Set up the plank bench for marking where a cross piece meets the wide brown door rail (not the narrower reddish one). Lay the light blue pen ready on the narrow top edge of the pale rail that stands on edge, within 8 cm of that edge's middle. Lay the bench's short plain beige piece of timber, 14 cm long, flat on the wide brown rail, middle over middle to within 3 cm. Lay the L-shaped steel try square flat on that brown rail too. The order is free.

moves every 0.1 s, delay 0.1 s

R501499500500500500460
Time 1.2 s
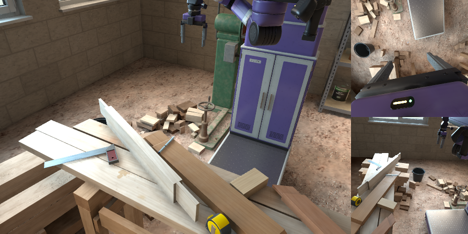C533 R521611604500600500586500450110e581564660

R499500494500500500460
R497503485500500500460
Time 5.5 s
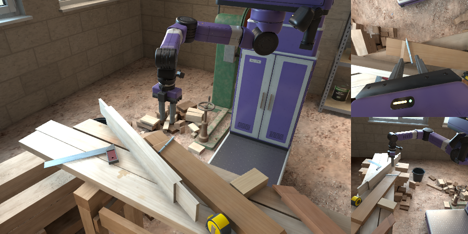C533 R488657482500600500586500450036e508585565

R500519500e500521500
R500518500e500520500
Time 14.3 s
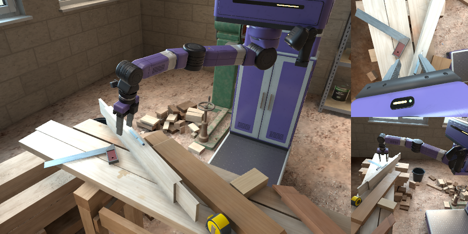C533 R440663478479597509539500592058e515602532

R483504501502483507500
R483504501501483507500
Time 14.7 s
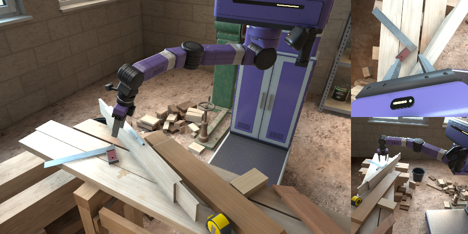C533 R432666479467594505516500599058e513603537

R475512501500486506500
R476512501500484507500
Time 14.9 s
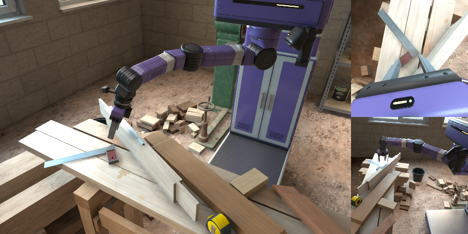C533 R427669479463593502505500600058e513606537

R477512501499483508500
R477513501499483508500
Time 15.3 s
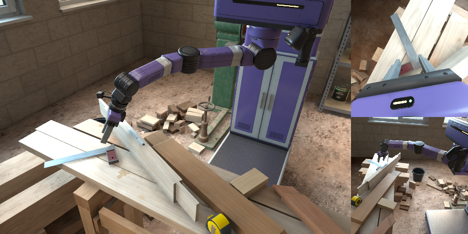C533 R416676479454589490479500598058e511611543

R480510501498486506500
R484509501498490505500
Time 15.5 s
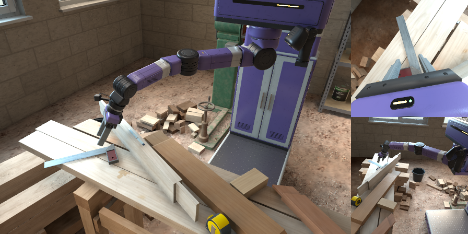C533 R412679480452586484469500595058e510614545

R492505499499495503500
R498500500
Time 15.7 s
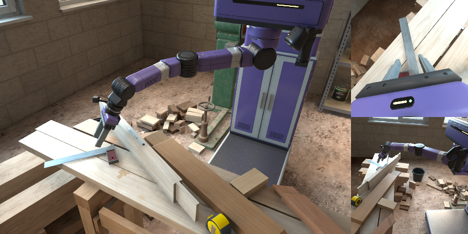C533 R409681480451585481464500593058e510616545

hold
hold
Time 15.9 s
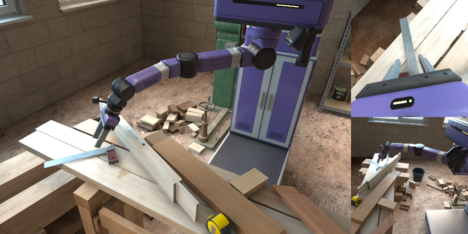C533 R409680480451585481464500593058e510616544

R501507500
R501516500
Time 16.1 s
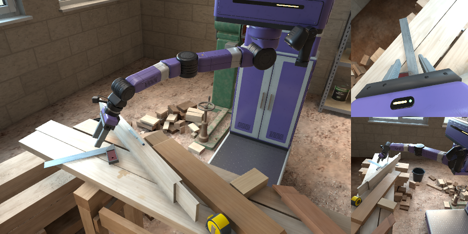C533 R409681480451585481465500593058e511617544

R501524500
R501526500
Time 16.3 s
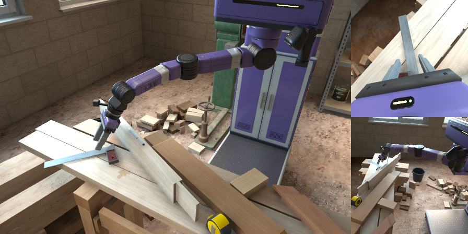C533 R409687479451585481464500593058e511620543

R500521501
R500513501
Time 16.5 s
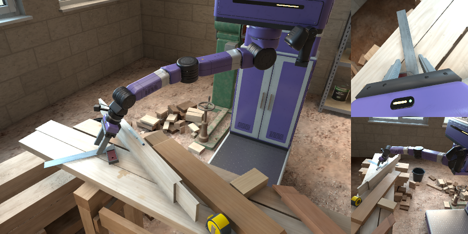C533 R409692480451585481465500594058e512623542

R501506500
hold
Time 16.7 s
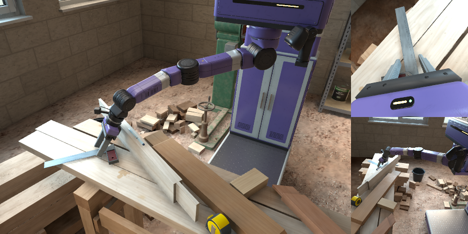C533 R409694480451585481465500594058e512624542

R501498500
R500498501500500500460
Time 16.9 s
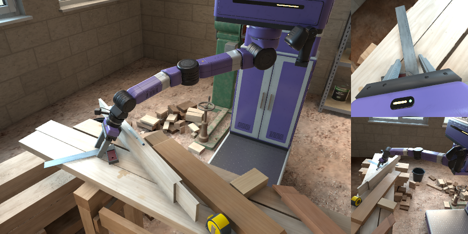C533 R409694480451585481465500594058e512624542

R500498501500500500460
R501498500500500500460
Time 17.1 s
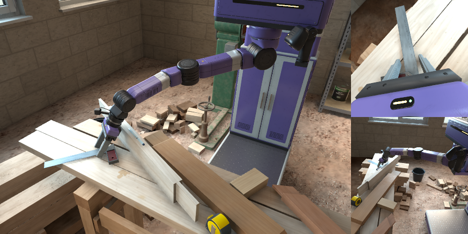C533 R409694480451585481464500593057e512624541

R501498500500500500460
R501498500500500500462
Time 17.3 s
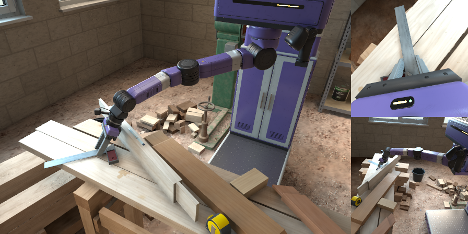C533 R409694480451585482465500593038e512624541

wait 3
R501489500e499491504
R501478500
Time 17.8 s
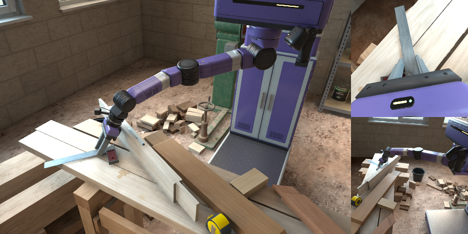C533 R409694480451585482465500594038e512623542

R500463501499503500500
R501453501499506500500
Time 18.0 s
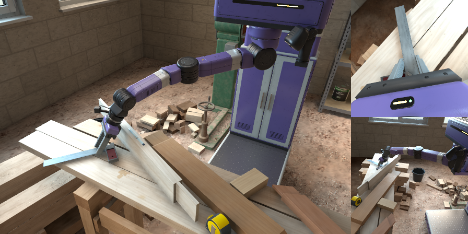C533 R409689480450585482465500594039e511619543

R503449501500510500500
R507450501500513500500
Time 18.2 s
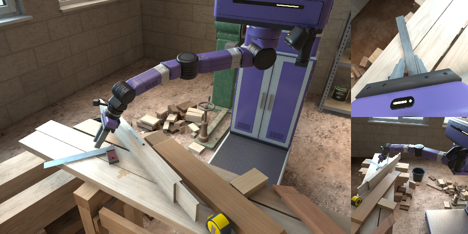C533 R409678480449585484470500596012e511613544

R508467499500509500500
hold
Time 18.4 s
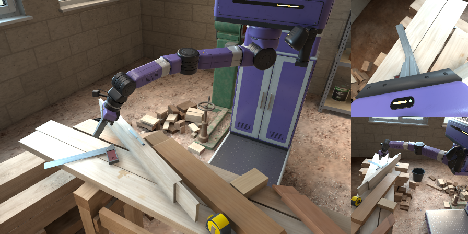C533 R411668480448584489480501598000e511608544

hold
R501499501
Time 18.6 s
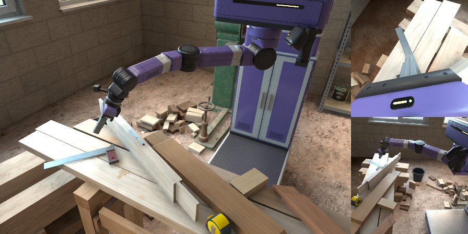C533 R411667480448585490481500598000e511608543

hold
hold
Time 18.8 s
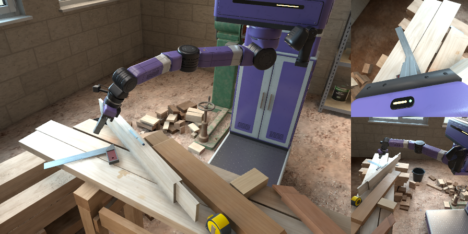C533 R411667480448585489481500598000e511608544

R501500500500500500540
R501507500500498500540
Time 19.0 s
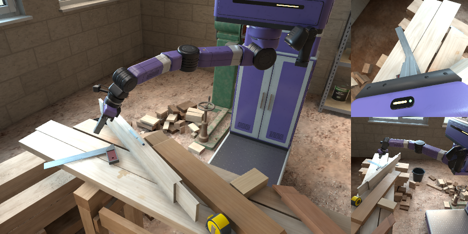C533 R411667480448585489481500598000e511608544

R500516500500495499540
R500527501501491498533
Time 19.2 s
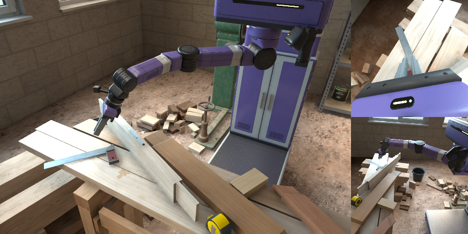C533 R411670480448585488478500598036e511610544

R500534500501488498500
R500531500500490499500
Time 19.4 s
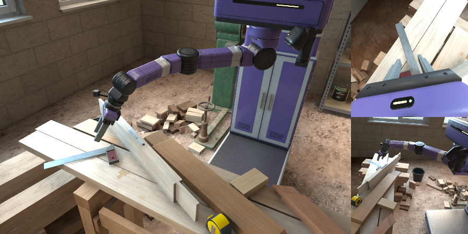C533 R411677480451586485471500596058e511615544

R500522500500493499500
R500510501
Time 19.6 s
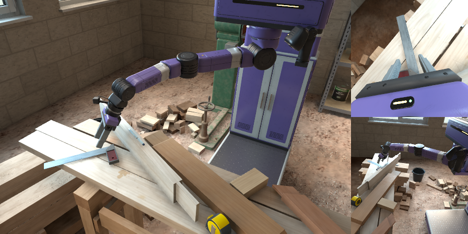C533 R411683480453586482465500593058e511619544

hold
hold
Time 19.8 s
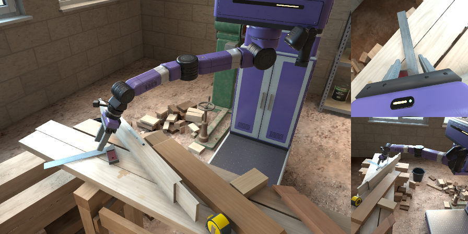C533 R411685480454587481463500593058e511619543

hold
R501504500
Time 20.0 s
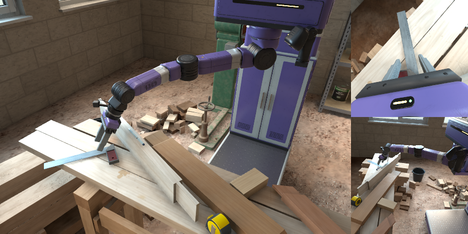C533 R411685480454587481463500593058e511619543

R501510500
R501515500
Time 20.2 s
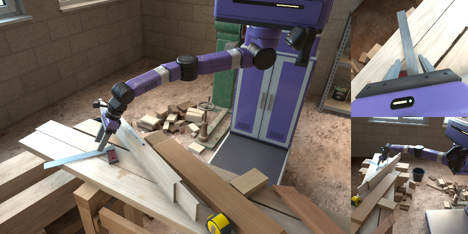C533 R411688480454587481463500593058e511621543

R501515500
R500512500
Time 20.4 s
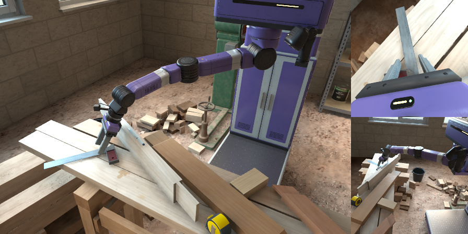C533 R411692480454587481463500593058e512623542

R500508500
R501504500
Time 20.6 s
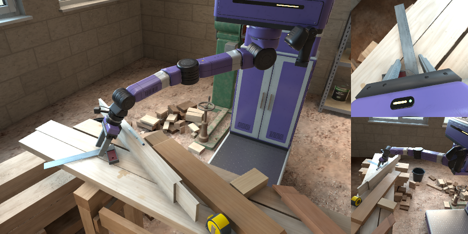C533 R411694480454587481463500593058e512624541

hold
hold
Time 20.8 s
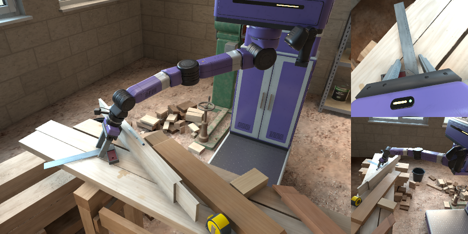C533 R411694480454587481463500593058e512624541

R501498501500500500460
R501498500500500500460
R500498500500500500460
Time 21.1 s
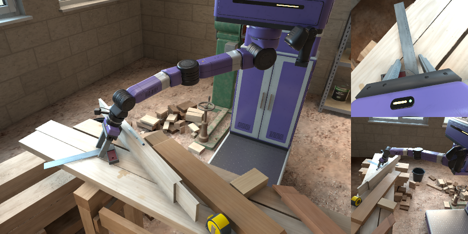C533 R411694480454587481463500593058e512624541

R501498500500500500460
R501498500500500500462
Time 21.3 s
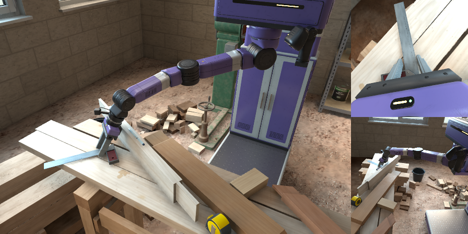C533 R411694480454587481463500593038e512624541

hold
hold
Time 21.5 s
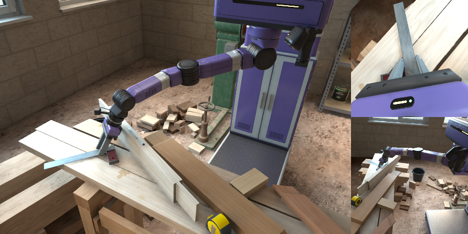C533 R411694480454587481463500593038e512624541

hold
R501493500
R501488501
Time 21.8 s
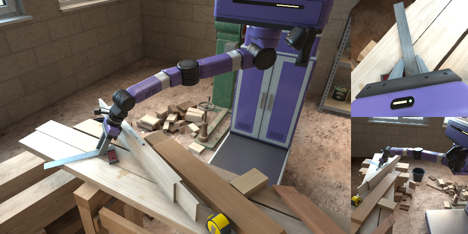C533 R411694480454587482463500593038e512624541

R500484501
R501485500
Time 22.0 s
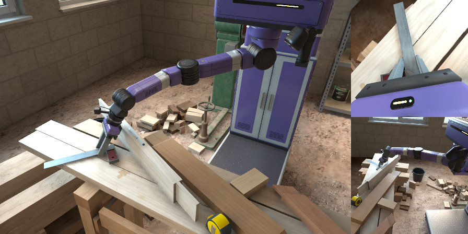C533 R411692480454587482463500593038e512623542

R502489499
R501493500
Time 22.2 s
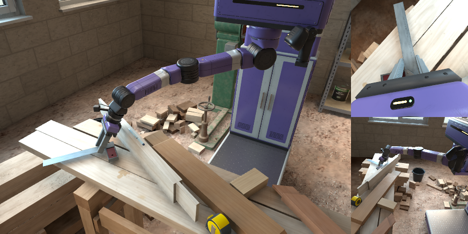C533 R411689480454587482463500593038e511622542

hold
hold
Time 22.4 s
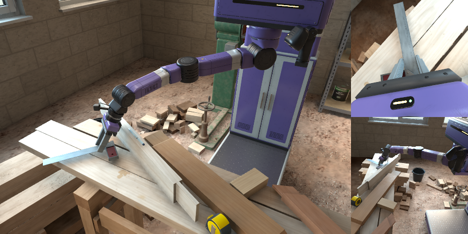C533 R411689480454587482463500593038e511621542

R501488500
R501477500e498485504
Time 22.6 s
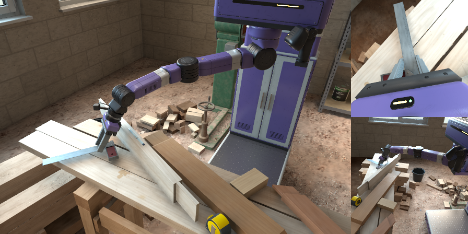C533 R411689480454587482463500593038e511621543

R501462501499503500500
R503453501500507500500
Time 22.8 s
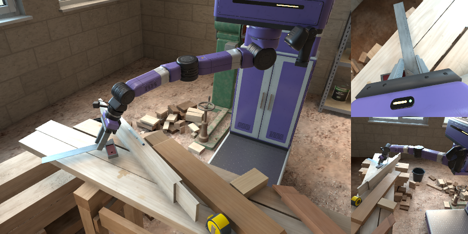C533 R411683480453587482463500593038e511616544

R510450500500511500500
R521455496500514500500
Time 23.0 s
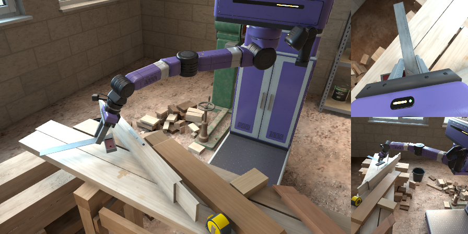C533 R412673480452587485470500595038e510610545

R535469494500516500500e499472514
R547483492499517499500e499475514
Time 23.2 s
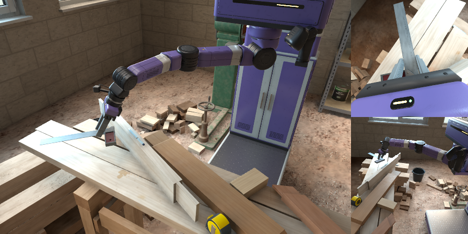C533 R417664479450586490481500598038e510604547

R553493492500517499500e501481509
R555496491500517499500e502486500
